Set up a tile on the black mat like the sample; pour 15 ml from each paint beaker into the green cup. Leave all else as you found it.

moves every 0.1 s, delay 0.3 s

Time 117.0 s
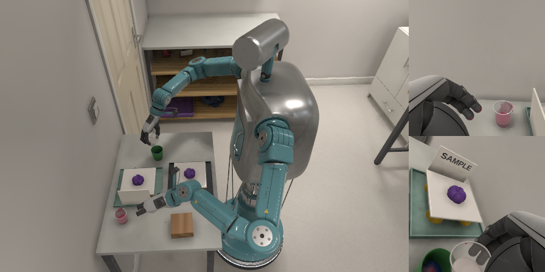C544 R435755501500600500432500426037t516518624i521571625m504569626e493701578 L446744403468583545584503554065t515493625i522414626m504414626e542707351

hold
hold
hold
R500500500502500503500
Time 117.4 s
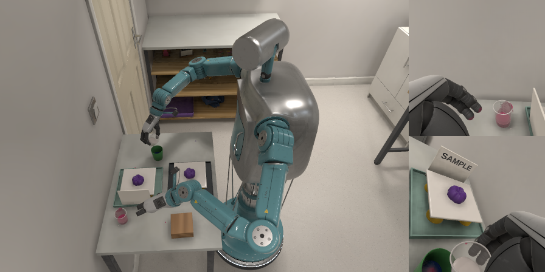C544 R435755501500600500432500426037t516518624i521571625m504569626e493701578 L446744403468583546584503554065t515493625i522414626m504414626e542707351

R500501499505499506500
R501502499508498509500
R501504497509498511500
R502505497510499513500
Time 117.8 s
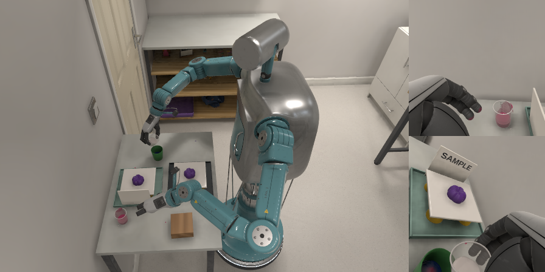C544 R434755501498600501432500426037t516518624i521571625m504569626e493702578 L446744404468583546584503554065t515493625i522414626m504414626e542707351

R502505497510499513500
R502505497511499513500
R502504497511499512500
R503503497511500512500
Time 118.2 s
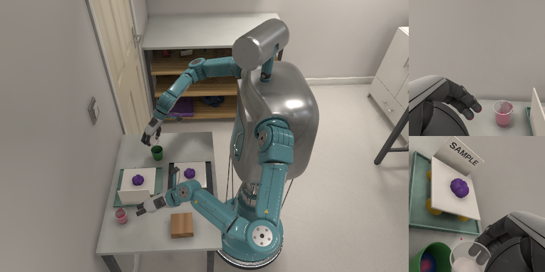C544 R434756501483598513434499425037t516518624i521571625m504569626e493703576 L446744403468583546584503554065t515493625i522414626m504414626e542707351

R503504497511500512500
R503503498509500511500
R502502498508500509500
R502502498508500507500
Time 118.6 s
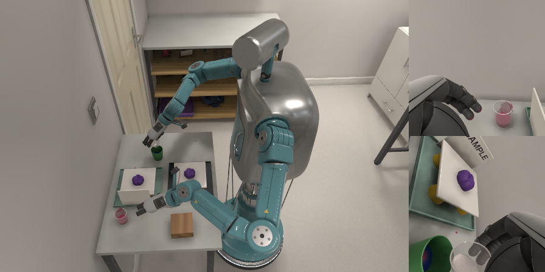C544 R435758500465589528435498424037t516518624i521571625m504569626e492706573 L446744403468583545584503554065t515493625i522414626m504414626e542707351

R502503498507500507500
R502502498506500507500
R503502499506500507500e498502493
R502502498507500507500
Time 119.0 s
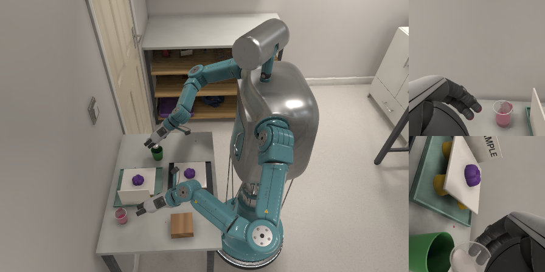C544 R435759500453579539435499424037t516518624i521571625m504569626e492709569 L446744404468583545584503554065t515493625i522414626m504414626e542707351

R502501498506500506500
R502501499504500504500
R501501499502500502500
R500501500501500501500
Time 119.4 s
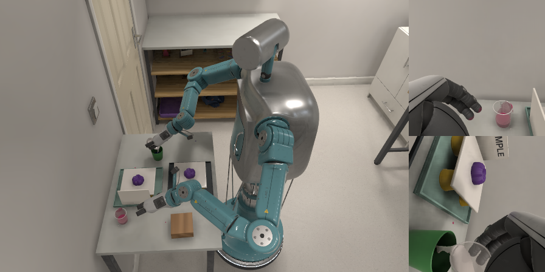C544 R436759499445570545436499424037t516518624i521571625m504569626e492711566 L446744404468583545584503554065t515493625i522414626m504414626e542706351

hold
hold
hold
hold
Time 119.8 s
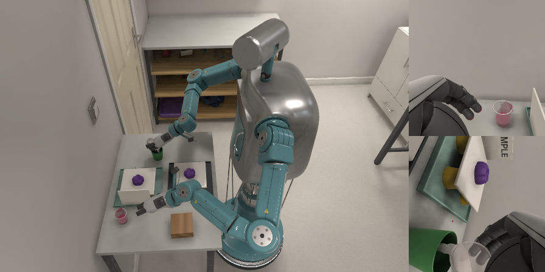C544 R436759499442566548436500424037t516518624i521571625m504569626e491712565 L446744404468583546584503554065t515493625i522414626m504414626e542707351

hold
R499499500498500498500
R499498501496500496500
R497497503492500492500
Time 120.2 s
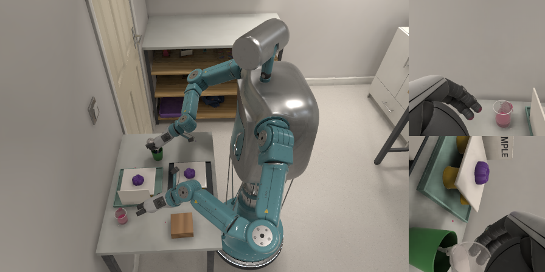C544 R436759499442566548436500423037t516518624i521571625m504569626e492712565 L446744404468583546584503554065t515493625i522414626m504414626e542707351

R496496503489500488500
R496496504488500486500
R497496503487500486500
R497496503487500486500
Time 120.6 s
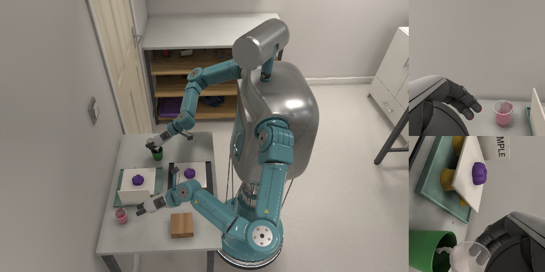C544 R436759499447572544436499424037t516518624i521571625m504569626e492711567 L446744403468583546584503554065t515493625i522414626m504414626e542707351

R496495503487500486500
R496495503487500486500
R497495504488501486500
R499494503488501485500
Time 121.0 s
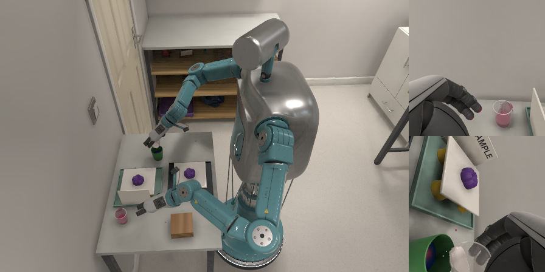C544 R435758500464588529435499424037t516518624i521571625m504569626e492707573 L446744403468583546584503554065t515493625i522414626m504414626e542706351

R499493503488502485500
R499496502490502487500
R499498502492502489500
R499499501494501493500
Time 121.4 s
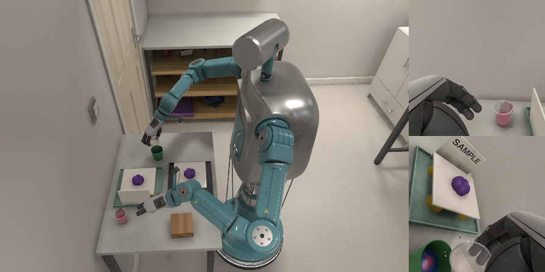C544 R434756501484598513434499425037t516518624i521571625m504569626e493703577 L446744403468583546584503554065t515493625i522414626m504414626e542706351

Re500496502
hold
hold
hold
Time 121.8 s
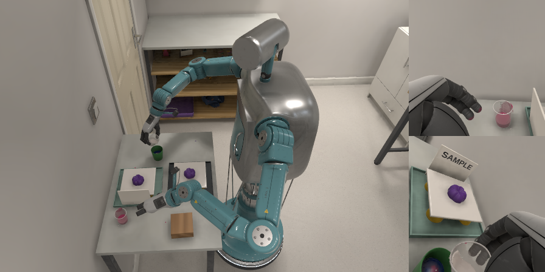C544 R434755501500600501432500426037t516518624i521571625m504569626e493702577 L446744403468583546584503554065t515493625i522414626m504414626e542706351

hold
hold
hold
hold
